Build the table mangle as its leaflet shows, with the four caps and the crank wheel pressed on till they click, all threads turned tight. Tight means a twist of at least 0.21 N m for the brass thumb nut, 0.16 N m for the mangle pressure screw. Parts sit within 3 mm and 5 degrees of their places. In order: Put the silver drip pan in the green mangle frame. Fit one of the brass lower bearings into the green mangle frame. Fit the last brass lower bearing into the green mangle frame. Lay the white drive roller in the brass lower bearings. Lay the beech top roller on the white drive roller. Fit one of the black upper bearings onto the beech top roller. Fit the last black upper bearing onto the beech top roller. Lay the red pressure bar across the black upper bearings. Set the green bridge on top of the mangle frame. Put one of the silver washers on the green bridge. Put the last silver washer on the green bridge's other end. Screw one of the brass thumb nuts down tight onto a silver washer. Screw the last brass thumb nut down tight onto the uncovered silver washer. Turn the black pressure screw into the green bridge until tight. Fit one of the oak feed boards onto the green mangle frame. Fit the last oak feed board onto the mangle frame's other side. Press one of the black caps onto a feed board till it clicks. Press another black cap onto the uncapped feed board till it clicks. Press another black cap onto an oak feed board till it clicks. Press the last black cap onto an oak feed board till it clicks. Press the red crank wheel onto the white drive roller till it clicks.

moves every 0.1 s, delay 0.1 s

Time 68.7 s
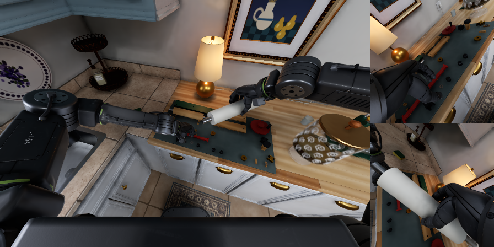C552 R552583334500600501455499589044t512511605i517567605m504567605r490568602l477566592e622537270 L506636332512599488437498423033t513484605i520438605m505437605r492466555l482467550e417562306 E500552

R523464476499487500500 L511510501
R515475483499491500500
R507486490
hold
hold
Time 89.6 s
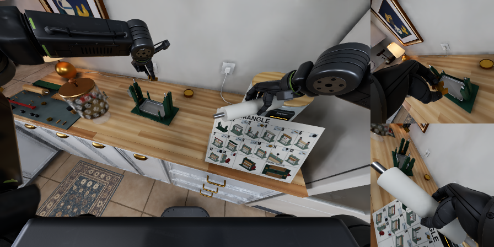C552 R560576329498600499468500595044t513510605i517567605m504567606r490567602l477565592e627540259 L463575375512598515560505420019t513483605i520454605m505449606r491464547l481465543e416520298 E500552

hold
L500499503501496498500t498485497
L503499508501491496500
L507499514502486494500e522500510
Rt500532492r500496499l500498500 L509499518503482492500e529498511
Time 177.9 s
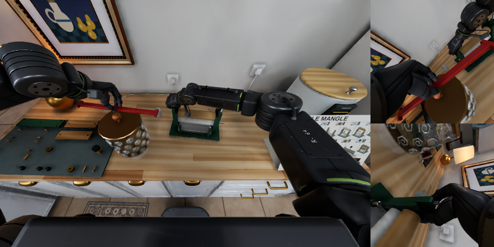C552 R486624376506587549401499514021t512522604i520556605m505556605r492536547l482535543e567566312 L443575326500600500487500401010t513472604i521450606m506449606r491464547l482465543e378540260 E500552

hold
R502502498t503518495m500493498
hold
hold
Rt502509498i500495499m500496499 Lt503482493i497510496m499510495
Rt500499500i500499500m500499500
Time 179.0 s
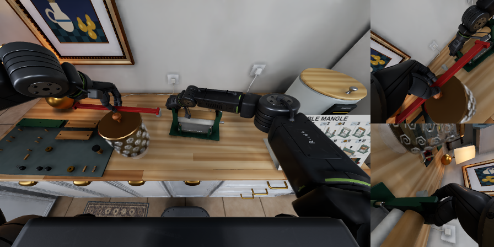C552 R486626376506587549401499514024t511521604i520558606m506559606r492536547l482535543e567568312 L443575326500600500487500401009t514472605i520449606m505450605r491464547l482465543e378540260 E500552

Rt502490501i500506500m500505500r500498505
Rt502489501i500504500r500499504l501498504
Rt503488501l500500503
Rt503488501r500500502l500500503
Rt503487501l500500502 Lt500482493
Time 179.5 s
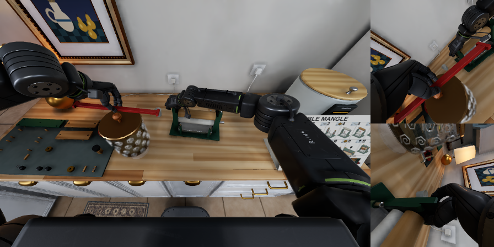C552 R486626376506587549401499514032t511519603i520564605m506564605r492535552l482534547e567568312 L443575326500600500487500401009t514472605i521449606m505450605r491464547l482465543e379540260 E500552

Rt504487502r500500502
Rt504486502r500500502l500500501
R503500498500501500500t504485502l500500501
Rt504484501
Rt505484501r500500501
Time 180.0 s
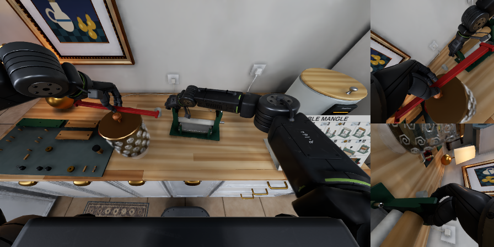C552 R486626376506587549401499514033t511518604i520564605m506564605r492534554l482534549e567568312 L443575326500600500487500401010t513473605i521450606m505450605r491464547l482465543e379540260 E500552

Rt505483500
Rr500499501
Rt506482500l501499500
R505501498t506482500l501499501
Rt506481500
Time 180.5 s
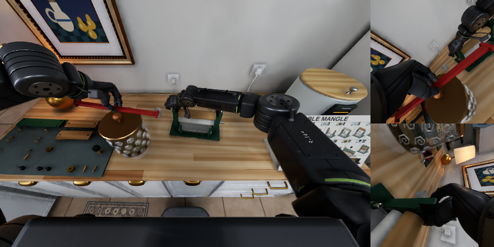C552 R486625376506587549401499514034t512518604i520564605m506564605r492534556l482533550e567568312 L443575326500600500487500401010t513473605i521450606m505450605r491464547l482465543e379540260 E500552

R505497498
R505489498t506480500
R505478498 L509498502
R503466498t501494499e504480502 L521498509501500500500
R508460499t497510500e508476502 L534498518502500500500m500507497
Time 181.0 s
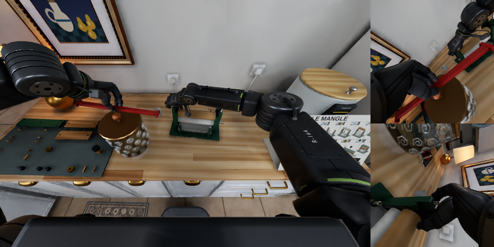C552 R486621376506587549401499514052t517500605i520564605m506564605r492533556l482533550e567566312 L444575327500600500487500401010t513473605i521450606m505450605r491464547l482465543e378540260 E500552

R519460499499501501500t496514500 L545498527502499500500
R536466499499502501500t497511500 L554499532503499500500
R552474499498503501500t498506500 L560499534503499500500e547473556
R564481498498504502500t499503500 L563498533503499500500e553471551
R569484498497505502500 L563497533504499500500e556475546
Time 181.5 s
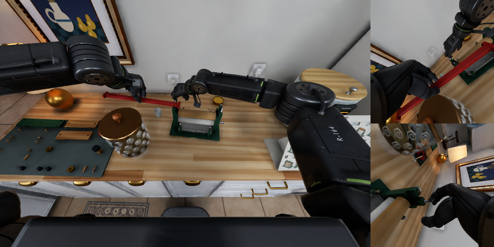C552 R498608376507587548401498517038t513513605i520564605m506564605r492533556l482533550e578558311 L464576339499600502488502401010t513472604i521450606m505449606r491464547l482465543e391531279 E500552

R570486497497505502500 L561497533504499500500e557482542
R570486498497505501500 L560498533504499500500
R569487498497505501500 L559498534504499500500
R569487499497505501500e537496474 L559498534504500500500e540499524
R568487498497504501500e534496474 L559501534504500500500e562504528
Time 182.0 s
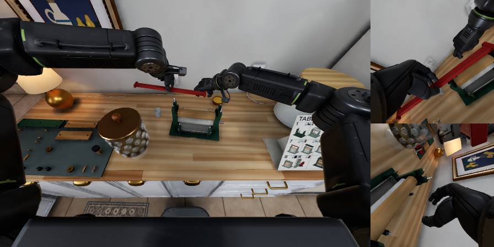C552 R527602376507589544403496524037t513514605i520564605m506564605r492533556l482533550e597555301 L488575355498600506489506401010t512472604i521450606m505449606r491464547l482465543e414523298 E500552

R567487498497504501500e529497475 L559504534504499500500t503482493i497511495m500508496e564508525
R559488498497504501500 L556514532e563515522
R547491499498503501500 L550526528504499499500e556526520
R531494499 L539541522
R515496499499501500500 L526553515i499510497
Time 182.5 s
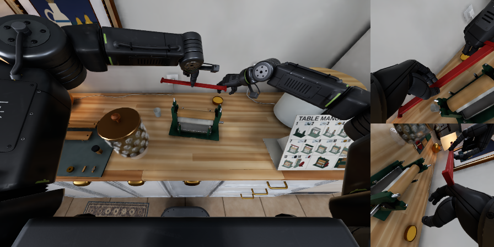C552 R551597376508591540404495529037t513514605i520564605m506564605r492533556l482533550e609554291 L511581369498600509490509401010t512473604i519451605m506449605r491464547l482465543e438527308 E500552

L513561509
L505563503
L501557499e510532505
L499546498501500500500
R500499497 L499530498
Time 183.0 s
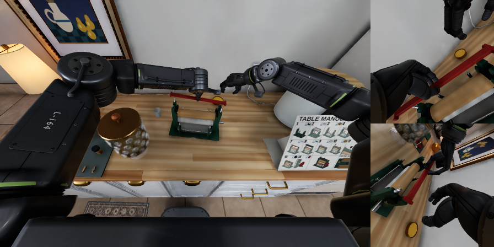C552 R554597376508591540405496530037t513514605i520564605m506564605r492533556l482533550e611554289 L517606372498599511490511401010t513472604i521450606m506450605r491464547l482465543e448543312 E500552

L499515498
R499499498
hold
hold
hold
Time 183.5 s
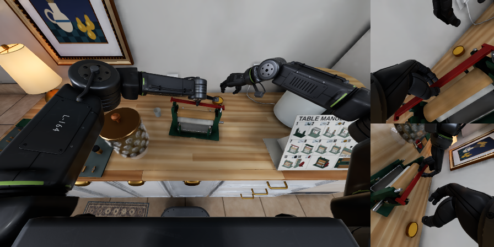C552 R554597376508591540405496530037t513514605i520564605m506564605r492533556l482533550e611554289 L517612372498599511490511401010t513472604i521450606m506450605r491464547l482465543e449547313 E500552

hold
hold
R498498498
R497497498 L497497497
hold
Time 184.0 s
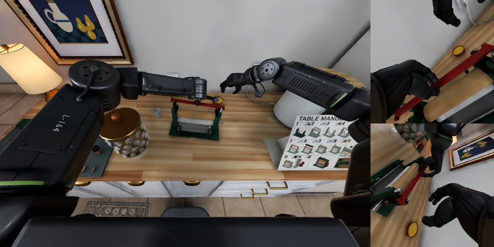C552 R554597376508591540405496530037t513514605i520564605m506564605r492533556l482533550e611554289 L517612372498599511490511401010t513472604i521450606m506450605r491464547l482465543e449547313 E500552

hold
hold
Li497511495m499508497
R499499498
hold
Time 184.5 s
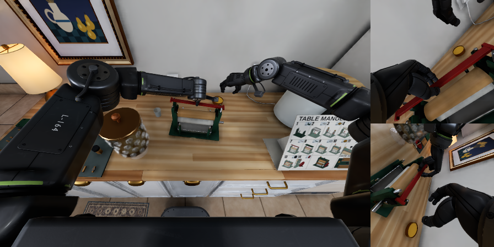C552 R554596376508591540405496530037t513514605i520564605m506564605r492533556l482533550e611554289 L516612372498599511490511401010t513472604i520450606m505450605r491464547l482465543e448547313 E500552

L499499498500500498500
L498502498500500497500
L497504498500500495500
L497505498500500495500
L498503498500500496500
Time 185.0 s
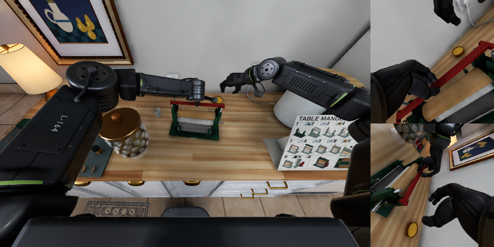C552 R554596376508591540405496530037t513514605i520564605m506564605r492533556l482533550e611554289 L516613372502599511490511401010t513472604i519450605m505450606r491464547l482465543e447548313 E500552

L498501498
hold
hold
hold
L499498498499500500500
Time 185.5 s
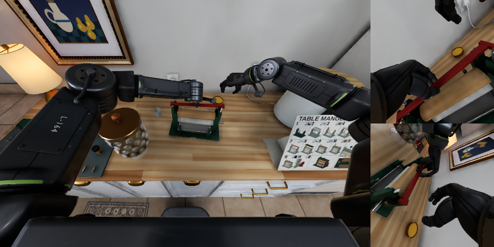C552 R554596376508591540405496530037t513514605i520564605m506564605r492533556l482533550e611554289 L516614372504599511491512401010t513472604i519450605m505450606r491464547l482465543e446549313 E500552

hold
L499498499498501501500
L499498499498501501500
L498499499498501501500
L498499499498501501500
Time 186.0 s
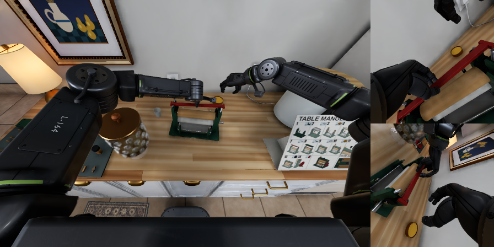C552 R554596376508591540405496530037t513514605i520564605m506564605r492533556l482533550e611554289 L516614372503600509490509401010t513472604i519450605m505450606r491464547l482465543e446549313 E500552

L498499499498501501500
L499498498498501501500
L499498499498501501500
L499498499498501501500
L499499499498501500500
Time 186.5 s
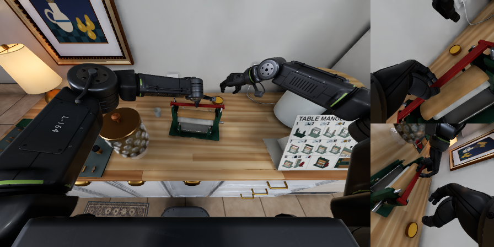C552 R554596376508591540405496530037t513514605i520564605m506564605r492533556l482533550e611554289 L516615372502600506488506401010t513472604i519450605m505450606r491464547l482465543e447549313 E500552

L499499498498501501500t501482494i499510497
L498499498498501501500
L498499498498501501500
hold
L499499499498501501500
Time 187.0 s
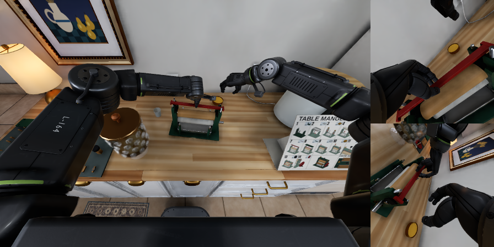C552 R554596376508591540405496530037t513514605i520564605m506564605r492533556l482533550e611554289 L516615372500600502487502401010t512473605i520450606m505450606r491464547l482465543e447549313 E500552

L499499499498501501500
L499499499498501501500
L499500499
L499502498499501500500
L499504498
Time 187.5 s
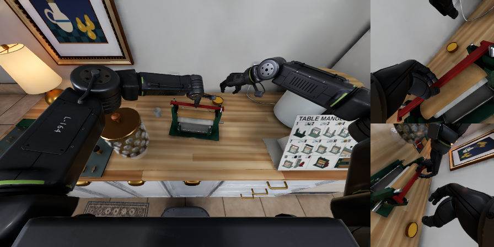C552 R554596376508591540405496530037t513514605i520564605m506564605r492533556l482533550e611554289 L516616372499600500485500401010t512472605i520450606m505450606r491464547l482465543e448550313 E500552

L498505498
L499498498
hold
hold
hold
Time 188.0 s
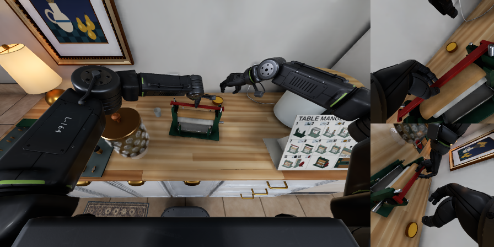C552 R554596376508591540405496530037t513514605i520564605m506564605r492533556l482533550e611554290 L516616372499600499485499401010t512472605i520450606m505450606r491464547l482465543e448550313 E500552

hold
hold
L498497498501499500500
L498495498502499500500
L498495498503499500500
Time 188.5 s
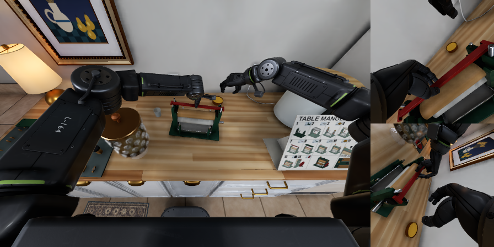C552 R554596376508591540405496530037t513514605i520564605m506564605r492533556l482533550e611554289 L516616372499600500485500401010t512472605i520450606m505450606r491464547l482465543e448550313 E500552

L498495498504499499500
L498496497505499499500
L498497497505498499500
L498497498505498499500
L499497498
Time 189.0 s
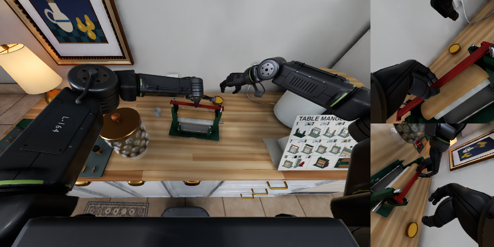C552 R554596376508591540405496530037t513514605i520564605m506564605r492533556l482533550e611554289 L516615372500600506487506401010t512472605i520450606m505450606r491464547l482465543e447549313 E500552

L499497498503499500500
hold
L498498498501500500500
hold
hold
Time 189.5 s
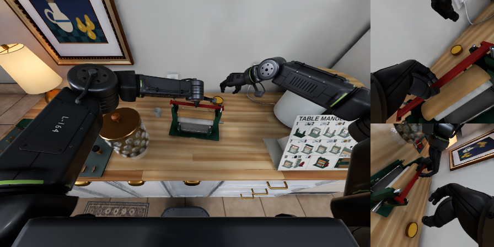C552 R554596376508591540405496530037t513514605i520564605m506564605r492533556l482533550e611554289 L516615372500600509488509401010t512472605i520450606m505450606r491464547l482465543e447549313 E500552

L499498498
hold
L499499498500500499500
L499499498500500498500
L498500498501500497500
L499501498
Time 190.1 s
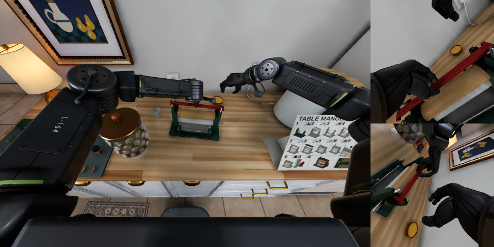C552 R554596376508591540405496530037t513514605i520564605m506564605r492533556l482533550e611554289 L516615372501600509488509401010t512472605i520450606m505450606r491464547l482465543e446549313 E500552

L499503498
L499504498
L499505498
L499505499
L499505499
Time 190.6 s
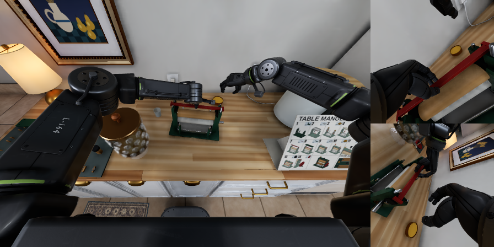C552 R554596376508591540405496530037t513514605i520564605m506564605r492533556l482533550e611554289 L516617372503599510488510401010t512472605i520450606m505450606r491464547l482465543e446551313 E500552

L498505498t503482493i498511496m500508496
L498506498
L498506498
L499505498
L499505498
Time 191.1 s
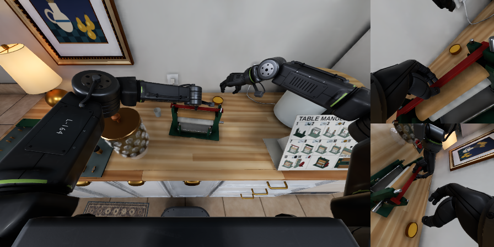C552 R554596376508591540405496530037t513514605i520564605m506564605r492533556l482533550e611554289 L516620372503599510488510401010t513472604i520450606m505450606r491464547l482465543e446553313 E500552

L499505498e503503500
L499504499e504502500
Le503502500
hold
hold
hold
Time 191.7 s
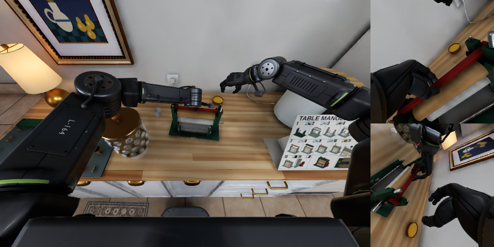C552 R554596376508591540405496530037t513514605i520564605m506564605r492533556l482533550e611554290 L516622372503599510488510401010t513472604i520450606m505450606r491464547l482465543e447554313 E500552

R500495489498503501500 L498500498t501491497i499506498m500504498
R501490479496506502500 Lt500499500i500500501m500501500
R503484466493509503500 Lt500501500i500499500m500499500
R504479458491512504500 Lt500501500i500498500m500498500
R504477453489513505500 Lt500502500i500498499m500498500
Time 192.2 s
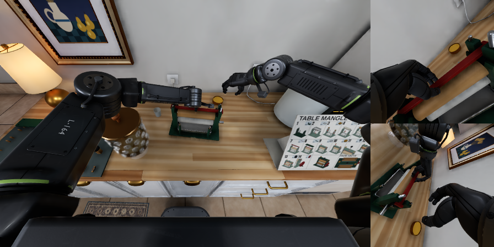C552 R555593368509594534407495537037t513514605i520564605m506564605r492533556l482533550e614552286 L516622372503599510488510401013t513474605i520448607m506448606r491464547l482465543e447554313 E500552

R504476450488514506500e518487472 Lt500503500i500497500m500497500
R505476449488514506500 L499499499t500506500i500493499m500494499r500500501l500500501
R505476449488515506500 Lt500504500i500494500r500503503l500502504
R505476449488515506500 Li500497500r500502505l500501503
R505476449488514505500 Li500499500m500499500r500501503
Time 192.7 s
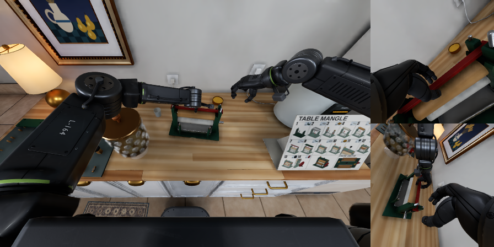C552 R558584348506598518417495556037t513514605i520564605m506564605r492533556l482533550e622548273 L516623372503599510488510401024t513479605i520442606m506442605r492466549l482466545e447554313 E500552

R505478452488513505500 Lr500500502l501501503
R504480456489512505500 Li500500499r500500502
R503483464491510504500
R501487473493508503500 L499498499r500500502l500500502
R500492483 L499492499r500500502
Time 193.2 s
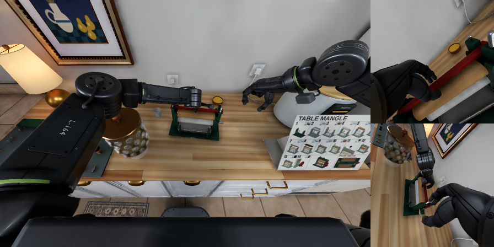C552 R560576330501600503429499570037t513514605i520564605m506564605r492533556l482533550e627547261 L516623372503599510488510401025t513479605i520442605m506442605r492466553l482468549e447554314 E500552

L498483499
L497472499
L493464500e492478499
L478463502499499500500e482477498
L462466506498498500500e469478495
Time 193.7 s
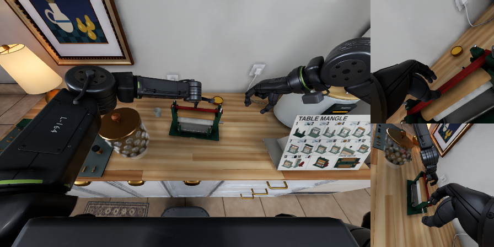C552 R560575327500600500431500572037t513514605i520564605m506564605r492533556l482533550e628547259 L514613372503599510488510401025t513479605i520442605m506442605r492466555l482467550e445550313 E500552

L447473509e460483493
L438478511497498500500e456485490
L434486512497498501500
L433491513497498501500
L433496513497498501500
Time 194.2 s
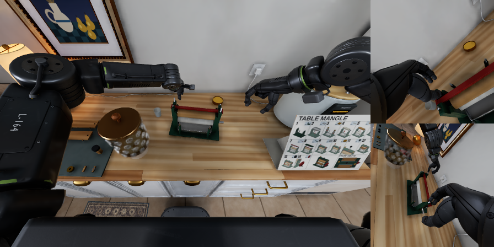C552 R560574327500600500431500572037t513514605i520564605m506564605r492533556l482533550e628547259 L492604377502600507491507401025t513479605i520442605m506442605r492466555l482467550e429542310 E500552

L432499512497498501500e462502485
L432505512497497501500e468502486
L433510512
L436516512498498501500
L441519511498498501500
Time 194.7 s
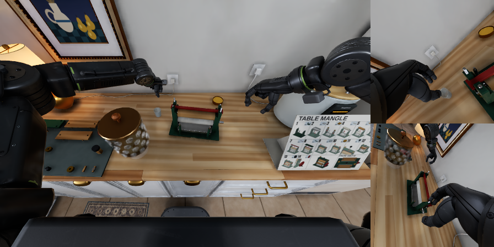C552 R560574327500600500431500572037t513514605i520564605m506564605r492533556l482533550e628547259 L464605382501600503494503400025t513479605i520442605m506442605r492466555l482467550e413543304 E500552

L452518508498498500500
L463514505
L478508503499499500500
R500499498
hold
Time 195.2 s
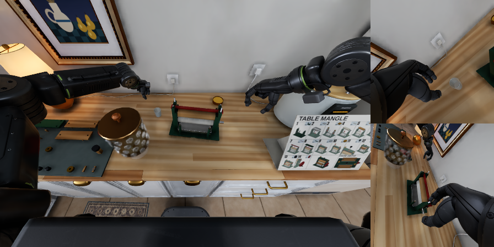C552 R560574327500600500431500572037t513514605i520564605m506564605r492533556l482533550e629547259 L447612385501600500496500400025t513479605i520442605m506442605r492466555l482467550e406548300 E500552

hold
hold
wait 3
Rt500497500i500503501m499496498
Rt500490501i498512502m499483489
Rt500481500i496519500m499477476
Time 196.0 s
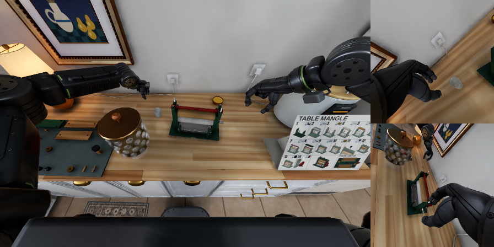C552 R560574327500600500431500572037t513514605i520565605m505563605r492533556l482533550e629547259 L447612385501600500496500400025t513479605i520442605m506442605r492466555l482467550e406548300 E500552

Rt500479499i494520498m500478465
Rt500484498i494513497m501489470
Rm501496484
Rm500498494
Ri500501500m500500497
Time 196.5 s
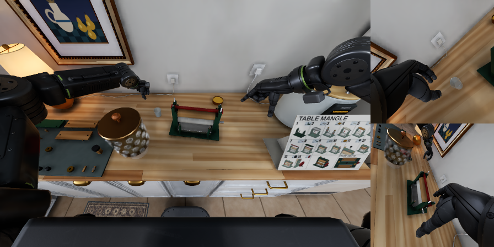C552 R560574327500600500431500572059t512491604i513588604m505537566r492533556l482533550e629547259 L447612385501600500496500400025t513479605i520442605m506442605r492466555l482467550e406548300 E500552

Rm500500497
B500503500
B500507500
B499513500
B499519500
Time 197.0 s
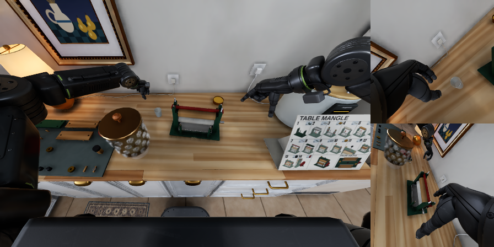C552 R560574327500600500431500572060t512490603i513589604m505536562r492533556l482533550e628547259 L447611385501600500496500400025t513479605i520442605m506442605r492466555l482467550e406548300 E500552

B499525500
L496500498 B498531500
B498536500
B498540500
B497545501
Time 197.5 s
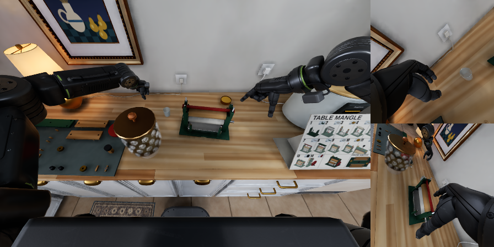C552 R560574327500600500431500572060t512490603i513589604m505536562r492533556l482533550e630547259 L446612385501600500496500400025t513479605i520442605m506442605r492466555l482467550e408548300 E500552

B497550501
B497554500
B497557500
B497560500
B497563500
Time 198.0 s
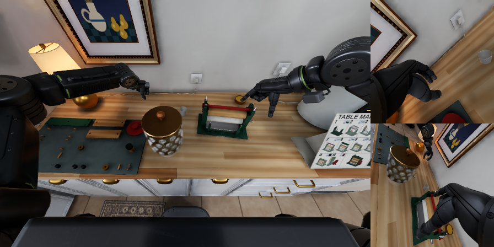C552 R560574327500600500431500572060t512490603i513589604m505536562r492533556l482533550e631547259 L446612385501600500496500400025t513479605i520442605m506442605r492466555l482467550e409548300 E500552

B496565501
B496569502
B496571499
B496570501
B496570501
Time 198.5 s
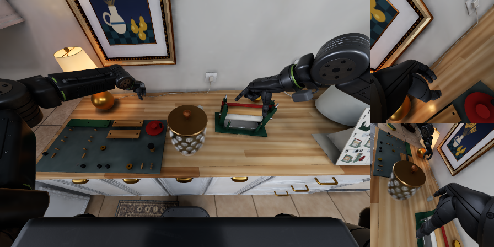C552 R552575327499600500431499572060t512490603i513589604m505536562r492533556l482533550e620546263 L438612385500600500497500400025t513479605i520442605m506442605r492466555l482467550e396549298 E500552

B497570500
B496569500
B496567500
B497565500
L496502500500500500500 B497564500
